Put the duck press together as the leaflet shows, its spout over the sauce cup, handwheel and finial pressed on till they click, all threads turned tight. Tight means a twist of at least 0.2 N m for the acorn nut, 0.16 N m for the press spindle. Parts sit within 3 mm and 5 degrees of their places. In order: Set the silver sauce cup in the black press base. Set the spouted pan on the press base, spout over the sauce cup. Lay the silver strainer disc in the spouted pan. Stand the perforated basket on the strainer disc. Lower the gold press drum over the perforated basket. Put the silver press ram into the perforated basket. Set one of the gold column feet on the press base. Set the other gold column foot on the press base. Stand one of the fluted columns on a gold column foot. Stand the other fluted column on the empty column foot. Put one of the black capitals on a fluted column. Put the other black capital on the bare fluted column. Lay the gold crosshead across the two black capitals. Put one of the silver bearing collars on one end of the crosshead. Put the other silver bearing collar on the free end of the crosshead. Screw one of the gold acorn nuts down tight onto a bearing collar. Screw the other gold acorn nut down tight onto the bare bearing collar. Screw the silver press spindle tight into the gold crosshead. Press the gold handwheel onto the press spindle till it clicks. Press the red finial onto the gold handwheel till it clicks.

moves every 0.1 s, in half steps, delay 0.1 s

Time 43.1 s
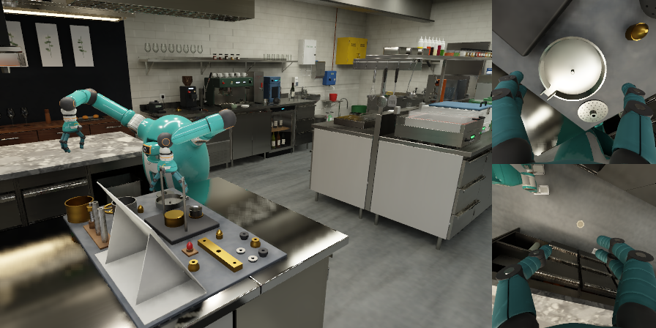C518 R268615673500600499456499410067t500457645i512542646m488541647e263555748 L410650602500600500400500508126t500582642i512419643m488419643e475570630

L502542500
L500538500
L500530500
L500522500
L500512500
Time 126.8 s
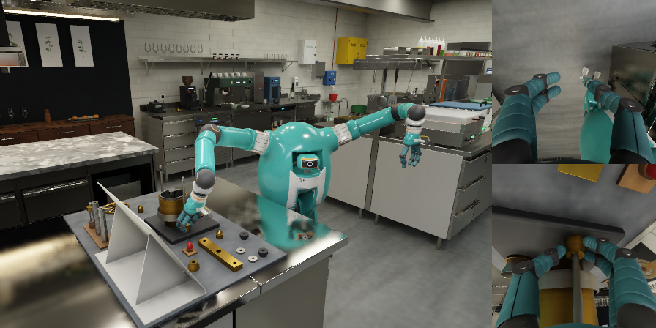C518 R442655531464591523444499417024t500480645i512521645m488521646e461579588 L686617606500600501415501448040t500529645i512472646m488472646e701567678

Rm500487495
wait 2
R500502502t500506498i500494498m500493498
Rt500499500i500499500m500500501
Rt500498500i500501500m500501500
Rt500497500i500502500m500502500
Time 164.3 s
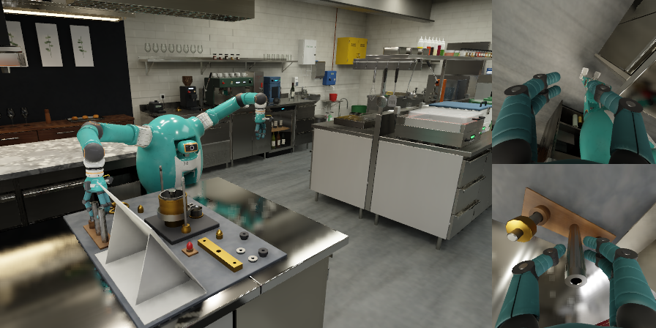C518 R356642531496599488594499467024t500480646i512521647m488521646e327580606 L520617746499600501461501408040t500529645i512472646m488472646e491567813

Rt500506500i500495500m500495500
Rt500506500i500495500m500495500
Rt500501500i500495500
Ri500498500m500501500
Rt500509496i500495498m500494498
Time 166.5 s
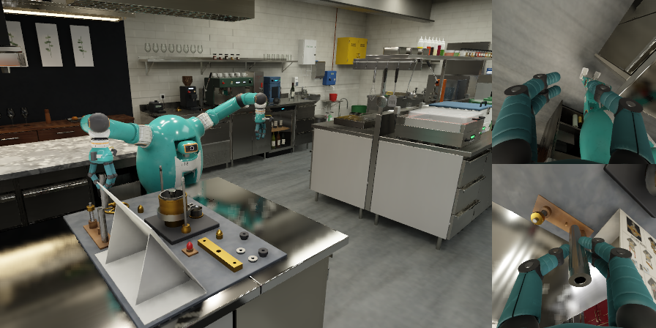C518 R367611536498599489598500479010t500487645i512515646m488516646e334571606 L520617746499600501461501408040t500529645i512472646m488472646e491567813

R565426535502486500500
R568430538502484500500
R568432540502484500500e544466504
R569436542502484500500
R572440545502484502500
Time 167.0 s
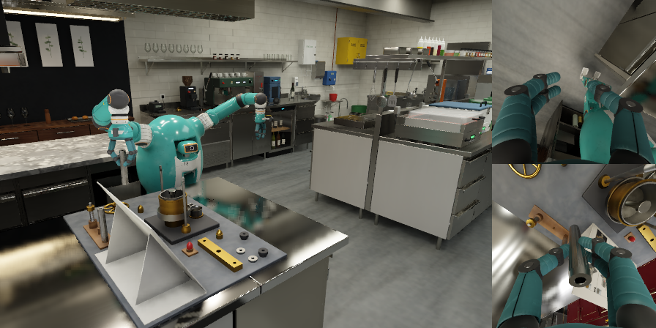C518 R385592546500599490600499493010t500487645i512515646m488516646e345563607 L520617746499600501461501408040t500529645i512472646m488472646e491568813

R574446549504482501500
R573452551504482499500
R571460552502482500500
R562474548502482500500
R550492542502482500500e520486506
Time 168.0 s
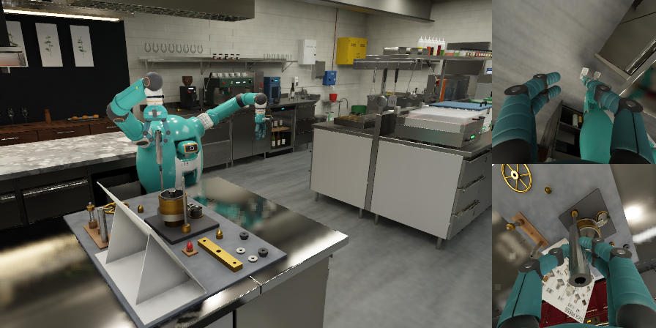C518 R410581565501600494598500519010t500487645i512515646m488516646e357557609 L520617746499600501461501408040t500529645i512472646m488472646e491567813

hold
R498502500497500495500
R496506501492500490500
R496506499
R498506500
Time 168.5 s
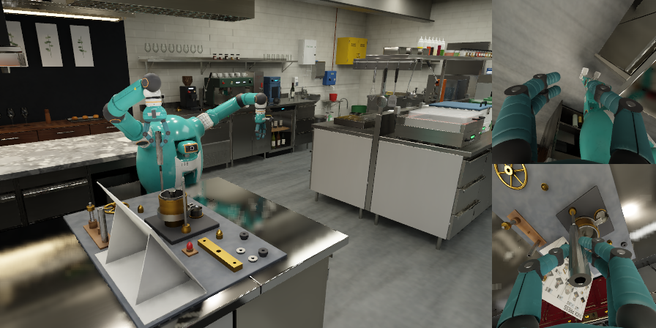C518 R409582565506599490598496519010t500487645i512515646m488516646e352559608 L520617746499600501461501408040t500529645i512472646m488472646e491567813

R500508500
R500510500
R500510500
R500508500
hold
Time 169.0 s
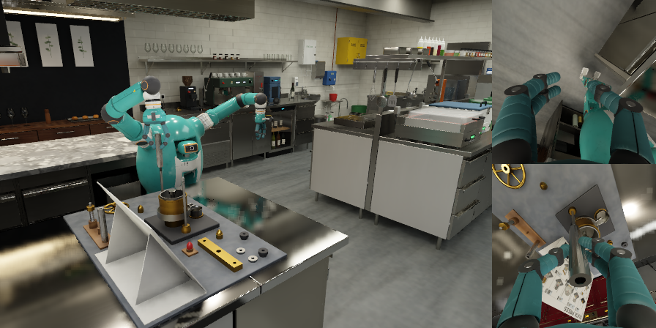C518 R410585565506599490598496519010t500487645i512515646m488516646e351560608 L520617746499600501461501408040t500529645i512472646m488472646e491567813

hold
R500500502
hold
hold
hold
R500508500
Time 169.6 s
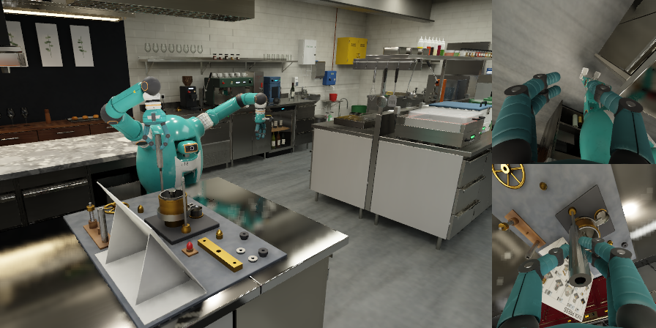C518 R410585565506599490598496519010t500487645i512515646m488516646e351560608 L520617746499600501461501408040t500529645i512472646m488472646e491567813

R500516500
R500520500
R500516500
R500514500
R500510500
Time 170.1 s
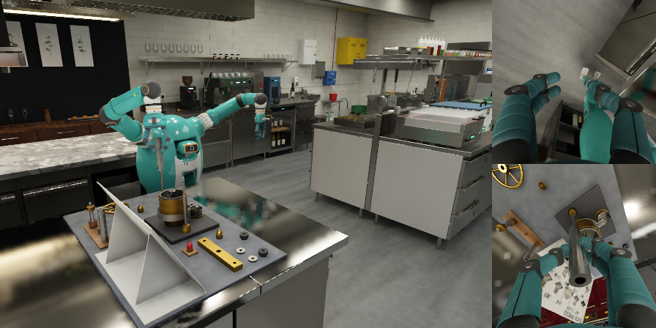C518 R410589565506599490598496519010t500487645i512515646m488516646e349562607 L520617746499600501461501408040t500529645i512472646m488472646e491567813

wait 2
R500500500
Rt500519491i500484493m500484493
R500502500
R500508500
R498520500
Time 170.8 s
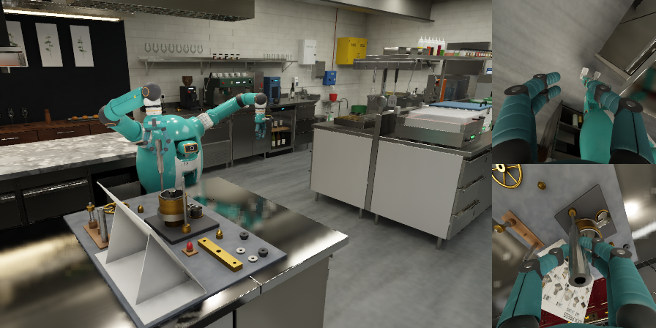C518 R410591565506599490598496519010t500487645i512514646m488516646e349562607 L520617746499600501461501408040t500529645i512472646m488472646e491567813

R498534500
R500544500
R500548500
R500548500
R500548500
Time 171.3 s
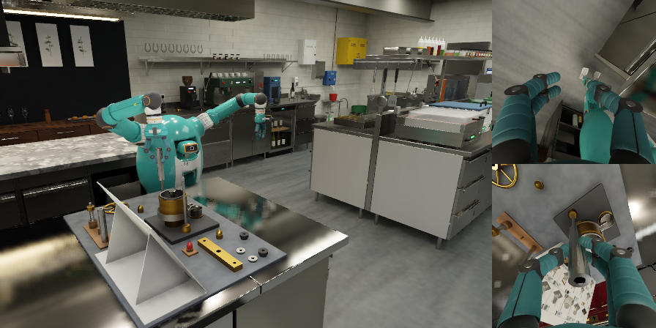C518 R410601565506599490598496519010t500487645i512514646m488516646e345566605 L520617746499600501461501408040t500529645i512472646m488472646e491567813

R500548502498500498500e484508500
R498542502487500497500
R499534504476500495500
R499536504472502494500
R499534504472502494500
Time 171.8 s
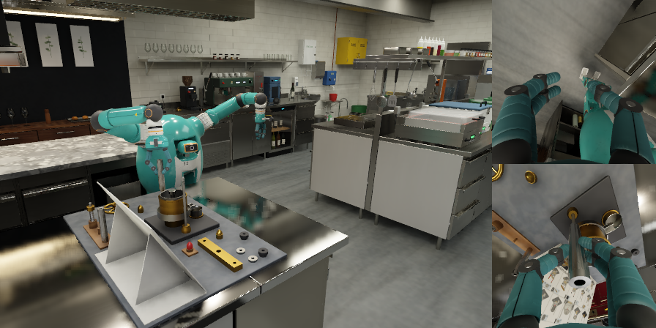C518 R410613565508597478598496519011t500487645i512514646m488516646e337569606 L520617746499600501461501408040t500529645i512472646m488472646e491567813

R499534504472500494500
R499536504472500494500
R498546502483500496500
R500556502
R500552500
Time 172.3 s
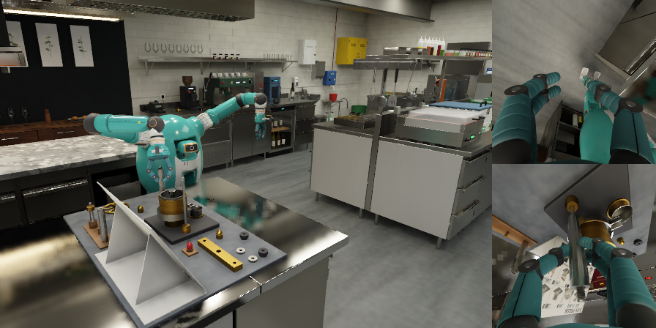C518 R410624565512590459598496519011t500487645i512515646m488517647e331572607 L520617746499600501461501408040t500529645i512472646m488472646e491567813

R500538502
R500522502
R498516502
R498512502
R500508502m500482492
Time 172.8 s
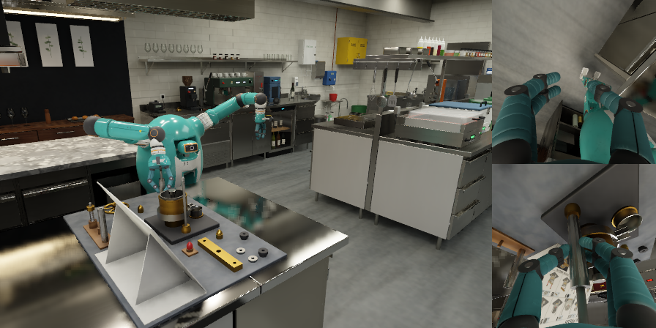C518 R410632565512591459598496519011t500487645i512515646m488517647e331574606 L520617746499600501461501408040t500529645i512472646m488472646e491567813

hold
hold
hold
R500500502t500510496i500491497m500491496
Rt500501500i500499500m500501500
Rt500498500i500502500m500502500
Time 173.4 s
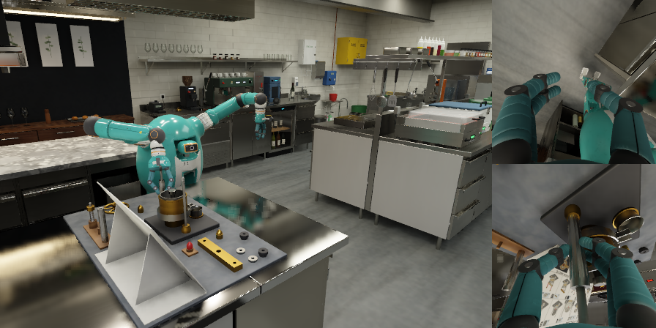C518 R410633565512590459598496519013t500486646i512515646m488518647e331574606 L520617746499600501461501408040t500529645i512472646m488472646e491567813

Rt500497500i500503500m500503500
Rt500497499i500504500m500503499
Rt500490499i500509500m500507499
Rt500489500i500508501m500508500
Rm500505500
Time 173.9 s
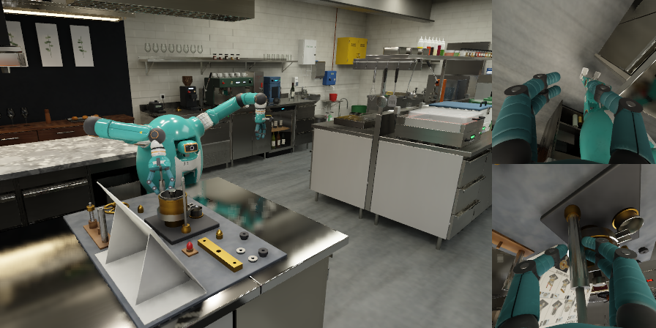C518 R410633566512590459598496519029t500477645i512523646m488525647e331574606 L520617746499600501461501408040t500529645i512472646m488472646e491567813

Rt500496501m500501500
hold
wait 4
R498490502
R496474511
R495452522
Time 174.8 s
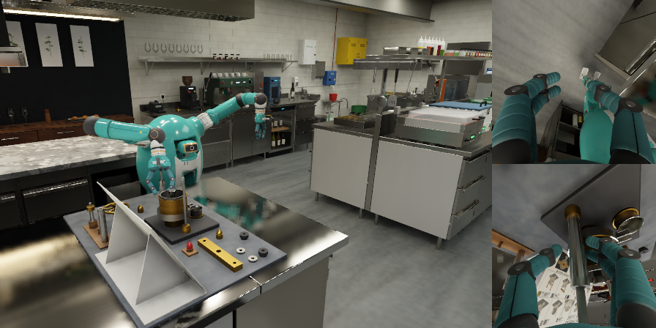C518 R410632566512590459598496519035t500473646i512525646m488526647e330574606 L520617746499600501461501408040t500529645i512472646m488472646e491567813

R491434531500502500500
R487422534502504502500
R482412531503506503500
R473410516505508503500
R460412497507512503500e493482514
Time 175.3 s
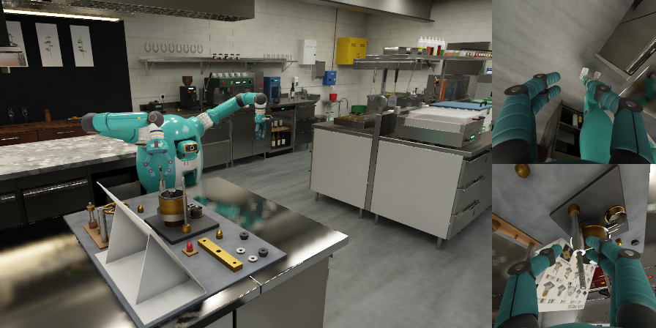C518 R406612574510591459599497516035t500473646i512525646m488526647e327570609 L520617746499600501461501408040t500529645i512472646m488472646e491567813

R448428471509512502500
R443448447509512502500
R441470427507512503500
R442486417505510503500
R446498414505508503500
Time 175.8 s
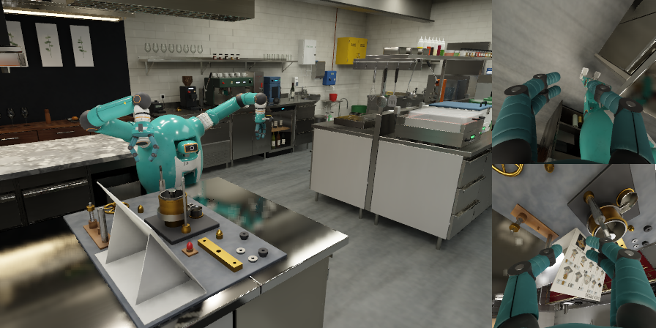C518 R391597562504594466600497505035t500473646i512525646m488526647e326569610 L520617746499600501461501408040t500529645i512472646m488472646e491567813

R450508413505508503500
R450516413503508503500
R452524412502508502500
R454530414502506502500e526500488
R457538417502506502500e536502486
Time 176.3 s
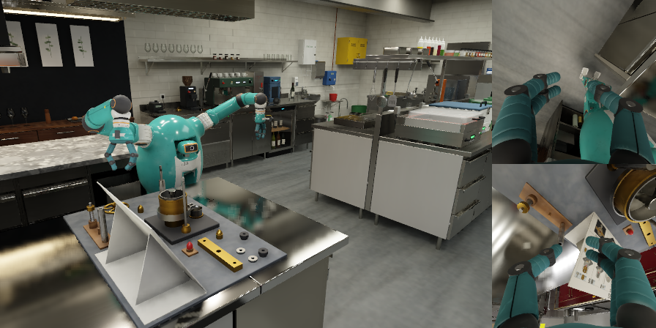C518 R377601538501596471600499498035t500473646i512525646m488526647e331570607 L520617746499600501461501408040t500529645i512472646m488472646e491567813

R460546421502506502500e542510485
R465560428502504502500
R472560441500504500500
R481562461500504500500
R489554480
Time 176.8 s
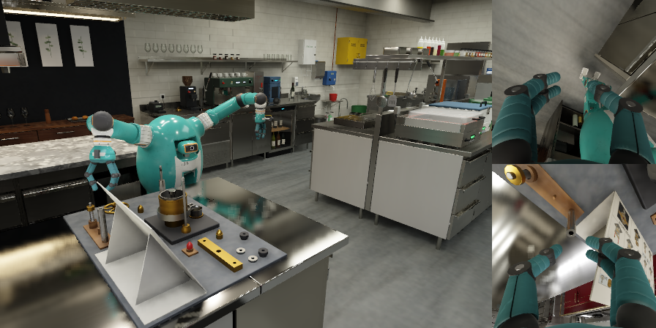C518 R368615520499596474600500494035t500473646i512525646m488526647e342575603 L520617746499600501461501408040t500529645i512472646m488472646e491567813

R496540493
R500524498
R500510500
hold
hold
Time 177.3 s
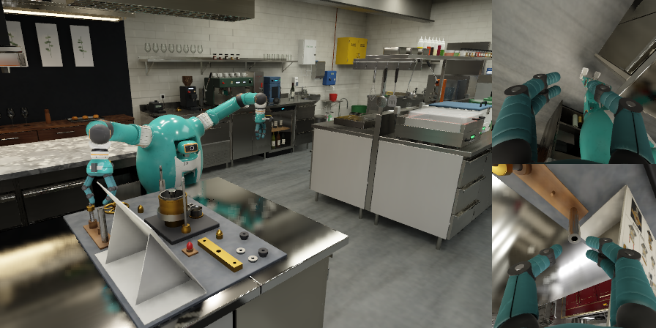C518 R367623518499596473600500493035t500473646i512525646m488526647e341577602 L520617746499600501461501408040t500529645i512472646m488472646e491567813

R500516500
R500534500
R498550500
R500556500
R500558500
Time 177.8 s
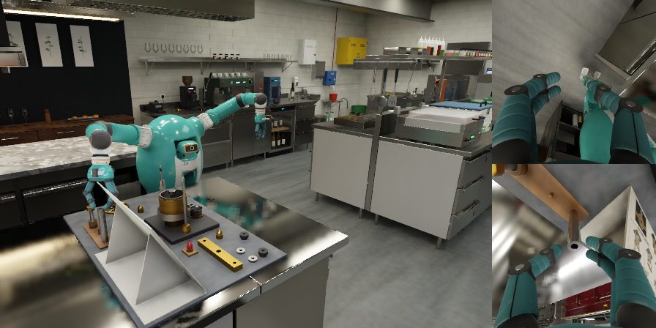C518 R367631518498596473600500493035t500473646i512525646m488526647e338580602 L520617746499600501461501408040t500529645i512472646m488472646e491567813

R500554500
R500542500
R500530500e500502500
R500516502
hold
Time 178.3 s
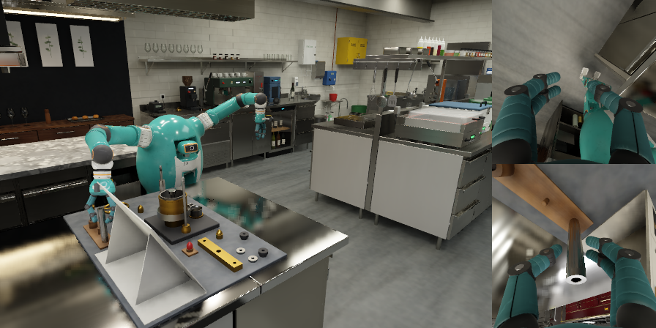C518 R367642518498596473600500493035t500473646i512525646m488526647e337582601 L520617746499600501461501408040t500529645i512472646m488472646e491567813

R500500500
hold
Rt500505500i500496500m500496500
Rt500506500i500495500m500495500
Rt500506500m500495500
Rt500506500i500495500m500495500
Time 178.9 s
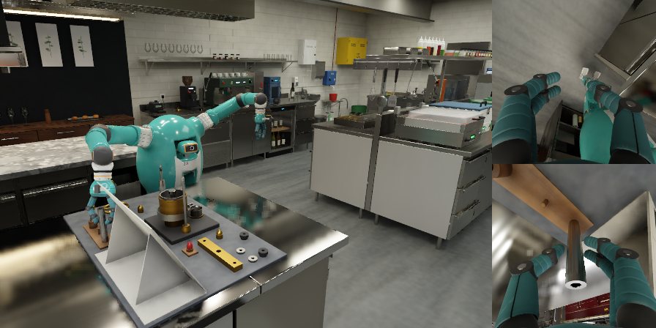C518 R367642518499596473600500493026t500478646i512521646m488522647e338582601 L520617746499600501461501408040t500529645i512472646m488472646e491567813

Rt500506500i500495500m500495500
Rt500506500i500495500m500495500
Rt500506500i500495500m500495500
Rt500501500i500495500m500499500
Rt500502499i500499500
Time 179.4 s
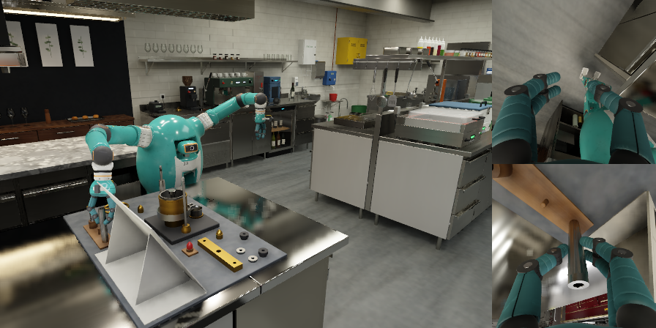C518 R367642518499596473600500493016t500484646i512516647m488518647e338582601 L520617746499600501461501408040t500529645i512472646m488472646e491567813

Rt500510496i500495498m500493498
Rt500518492i500490495m500487495
Ri500489495
Ri500490496m500486494
Ri500491497m500486495
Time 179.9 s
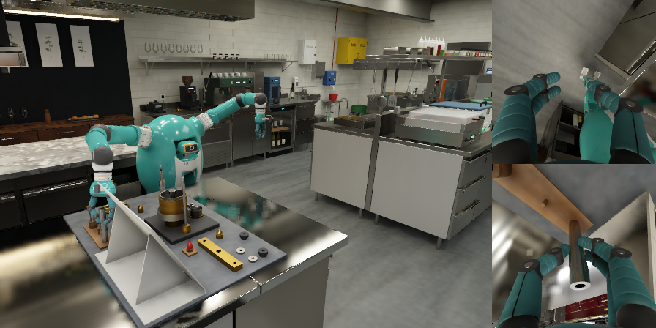C518 R367642518499596473600500493012t500487645i512514646m488518647e338582601 L520617746499600501461501408040t500529645i512472646m488472646e491567813

hold
hold
R500480500
R500456500
R503434505
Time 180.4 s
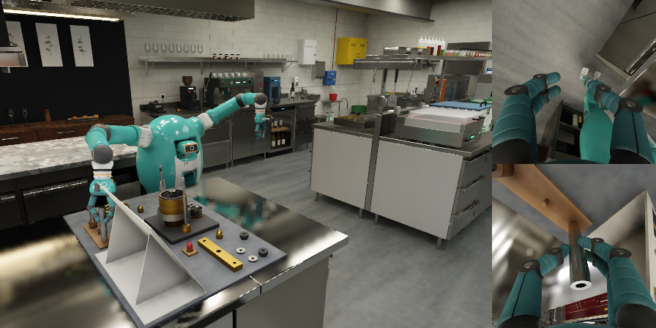C518 R367636518499596473600499493012t500487645i512514646m488518647e338581602 L520617746499600501461501408040t500529645i512472646m488472646e491567813

R509422514500502500500t500515493i500490496m500485494
R525426537502512502500t500517492i500489495m500483493
R541438563504522501500t500519491i500487495m500481493
R548448577504526499500t500520490m500481492
R549456583506526499500
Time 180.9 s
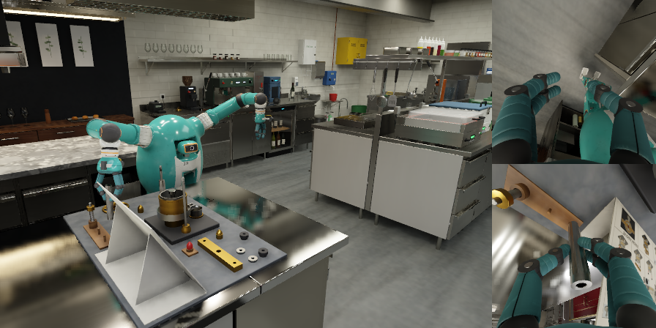C518 R375620530495597476598500480011t500487645i512513646m488517647e335575604 L520617746499600501461501408040t500529645i512472646m488472646e491567813

R549460583506526499500e492478510
R550464585506526499500e498478509
R548466588505528497500e499482506
R548466588505528497500
R546468588506528499500
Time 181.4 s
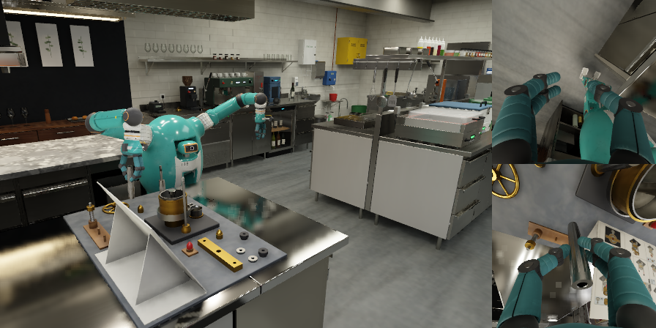C518 R387610554492598481590499456011t500487645i512513646m488518647e333570607 L520617746499600501461501408040t500529645i512472646m488472646e491567813

R546468588506528499500
R546468588505528497500
R544468588507528494500
R541468589507530494500
R538470586505528497500e519478504
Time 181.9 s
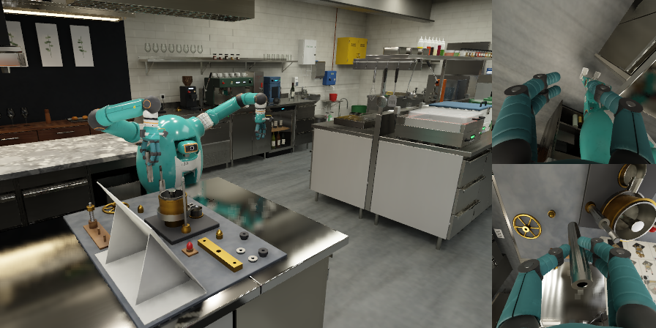C518 R399602578491599488575499434011t500487645i512513646m488518647e337566607 L520617746499600501461501408040t500529645i512472646m488472646e491567813

R533472573503524497500e520476506
R528476559503520497500e517482504
R520484545e515486503
R513490530502504500500
R507494515
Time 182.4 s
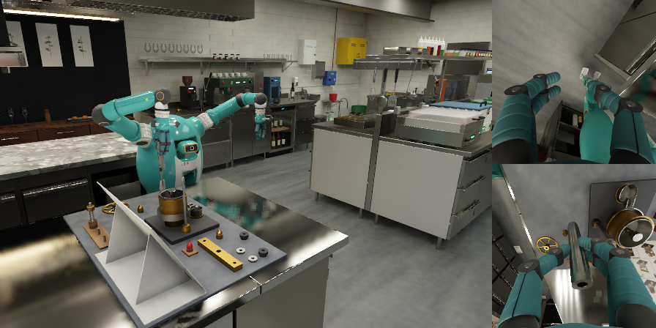C518 R406597593491599491565499424011t500487645i512513646m488518647e341561608 L520617746499600501461501408040t500529645i512472646m488472646e491567813

R503496505
Rt500519491m500480491
hold
hold
B495501500
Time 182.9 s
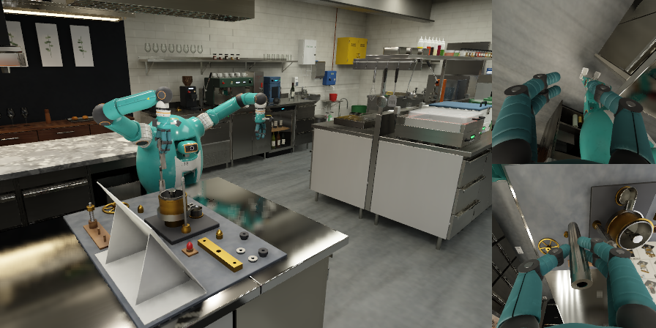C518 R406596593491599492565499424011t500487645i512513646m488517647e342561608 L520617746499600501461501408040t500529645i512472646m488472646e491567813

B490502500
B491502500
B496502500
B500504501
B501508501
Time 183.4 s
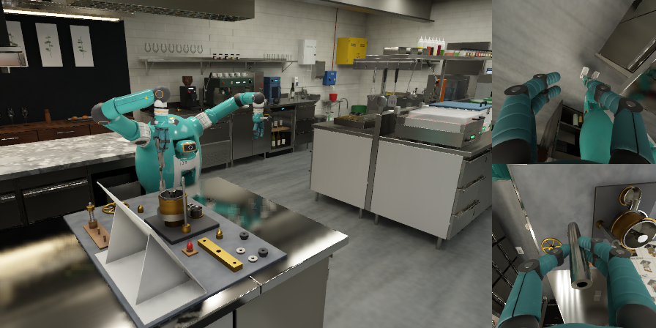C518 R404596597491599492565499424011t500487645i512513646m488517647e340561611 L518617749499600501461501408040t500529645i512472646m488472646e489567816

B501513501
B501517502
B501521502
B501524503
B501528503
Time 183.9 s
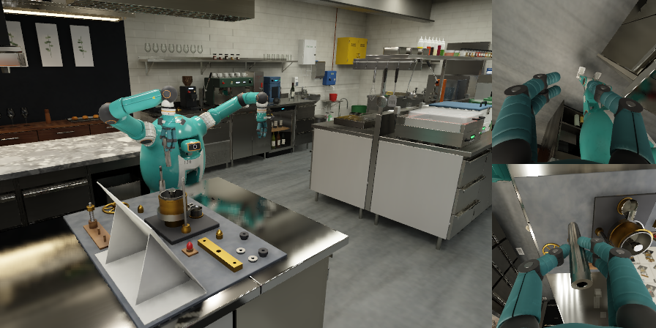C518 R412596604491599492565499424011t500487645i512513646m488517647e347561618 L525617757499600501461501408040t500529645i512472646m488472646e495567824

B501531503
B501533503
B502535504
B502536504
B502537504
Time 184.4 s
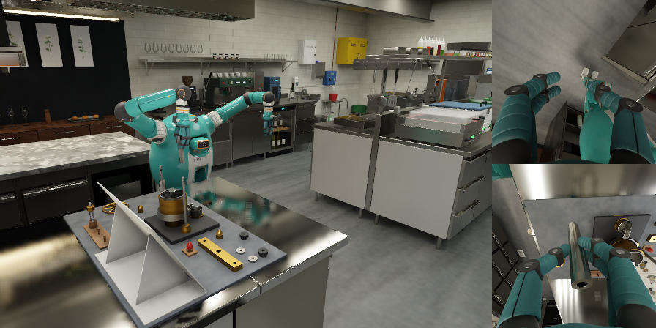C518 R426596618491599491566499425011t500487645i512513646m488517647e361561631 L537617773499600501463501407040t500529645i512472646m488472646e506567839

B501538504
B501538504
B501537504
B502536504
B502534504
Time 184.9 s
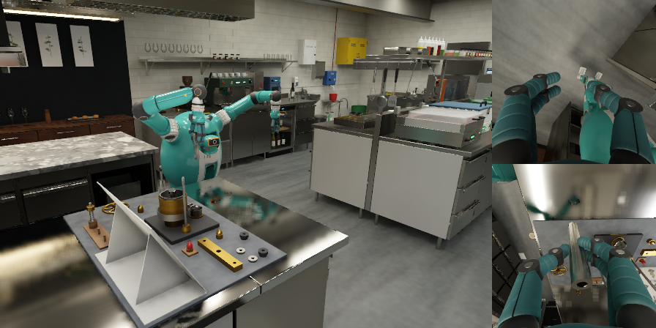C518 R441596634491599491567499426011t500487645i512513646m488517647e376561646 L549617791499600501464501407040t500529645i512472646m488472646e518567857

B501532504
B501530504
B501527503
B501524502
B501520502
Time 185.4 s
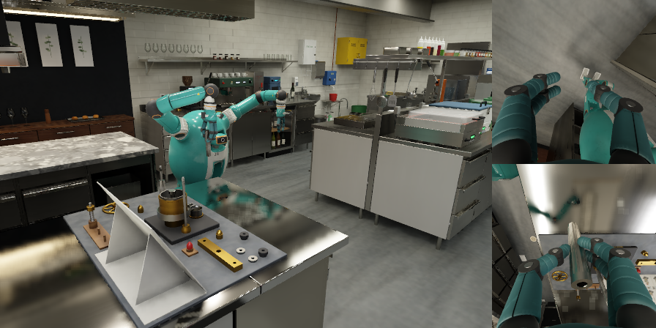C518 R453596647491599491568499427011t500487645i512513646m488517647e387561658 L559617805499600501465500406040t500529645i512472646m488472646e526567870

B501516502
B501512501
B500508501
hold
B505504498
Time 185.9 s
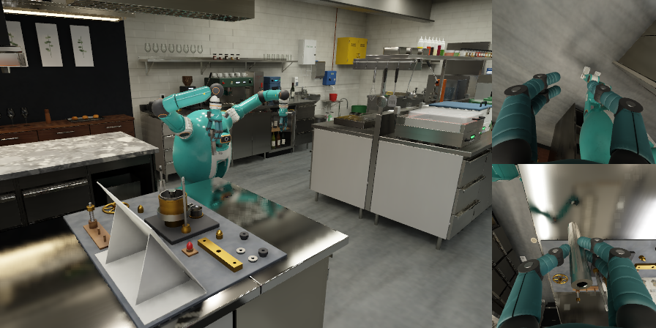C518 R457596651491599491569499427011t500487645i512513646m488517647e391561663 L563617810499600501466500406040t500529645i512472646m488472646e530567875

B515509495
B527517491
B537524488
Rt500518492m500479491 B544530486
B547532485
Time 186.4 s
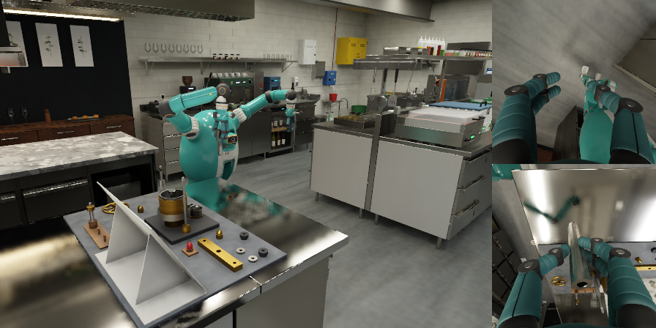C518 R470596649491599492566499425011t500487645i512513646m488517647e405561663 L582617804499600501462501407040t500529645i512472646m488472646e551567870

B547531485
B545529485
B540526487
B531521490
B521514493
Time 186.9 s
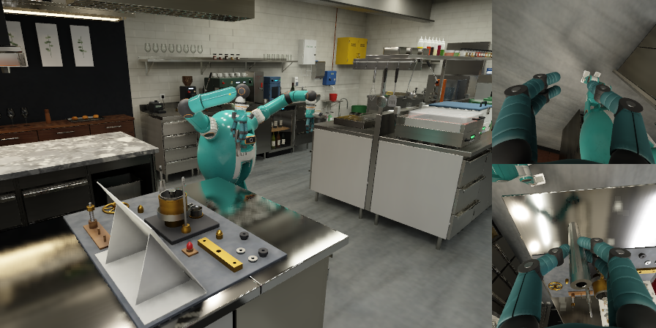C518 R493596645490599492562500422011t500487645i512513646m488517647e426561663 L612617794499600501458501409040t500529645i512472646m488472646e582567863

B510506496
B506502496
B512501492
B525503484
B538506476
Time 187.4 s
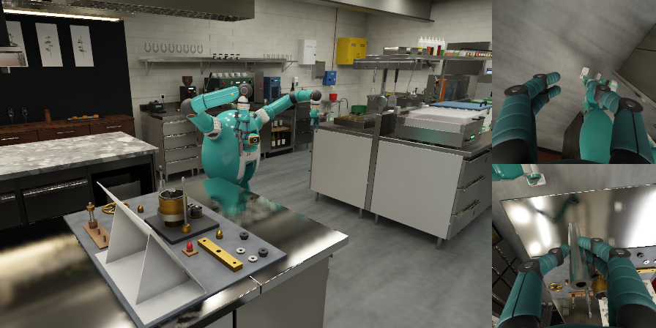C518 R492596643491599492560499420011t500487645i512513646m488517647e430561661 L616616788500600501455500411040t500529645i512472646m488472646e592567856

B548508470
B556509465
B561509462
B563508460
B564508459
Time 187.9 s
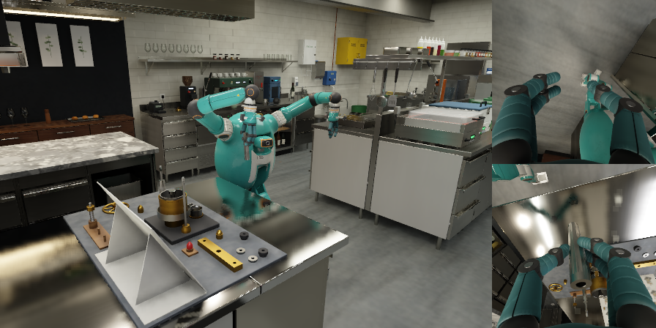C518 R500596625490599493549499413011t500487645i512513646m488517647e440561652 L642617752499600501444501417040t500529645i512472646m488472646e626567823

B563509460
B560509462
B554507466
B545506471
B535505477
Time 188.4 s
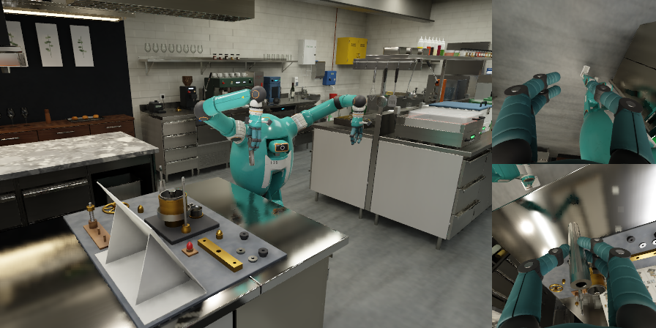C518 R505596604489599495536500407011t500487645i512513646m488517647e448561640 L663617711499600502433501426040t500529645i512472646m488472646e656567785

B525504484
B513502491
hold
hold
hold
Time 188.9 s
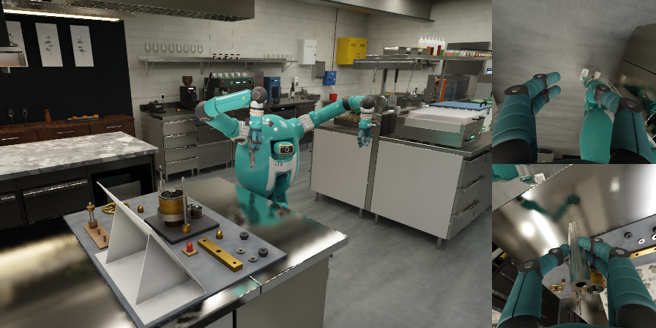C518 R504596601489599495533499406011t500487645i512513646m488517647e450561638 L666617703499600501431501428040t500529645i512472646m488472646e662567776

hold
hold
hold
hold
hold
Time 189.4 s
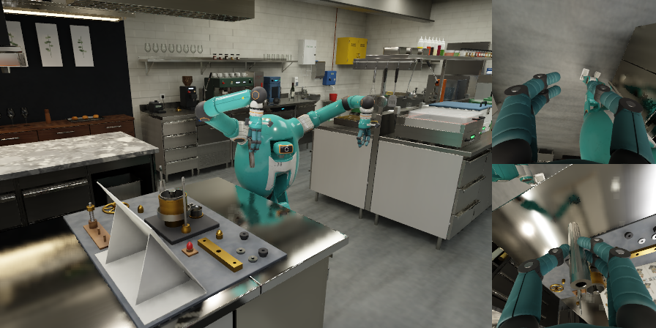C518 R505596601489599495533499406011t500487645i512513646m488517647e450561638 L666617703499600501431501428040t500529645i512472646m488472646e662567776

hold
hold
B502500499
B509502494
B519503488
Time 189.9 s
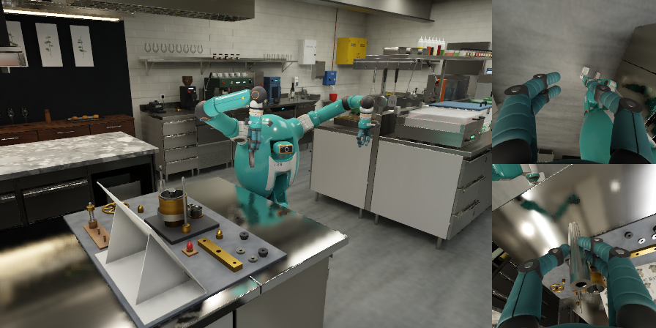C518 R504596601489599495533499405011t500487645i512513646m488517647e450561637 L666617701500600501430501429040t500529645i512472646m488472646e663567774

B530505481
B540506475
B548507470
B554508466
B559509462
